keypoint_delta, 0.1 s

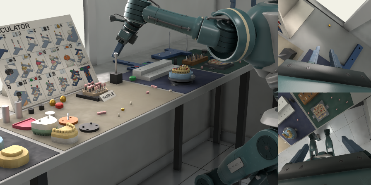R 436 262 1955, 0 100 0, 83 0 55, 110. L -98 466 1933, -47 88 13, 25 -1 97, 32. Base. Camera 553, 0 31 95, 100 0 0

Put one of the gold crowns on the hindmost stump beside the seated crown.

R500500500 L452504527485497489496496487 B500500500
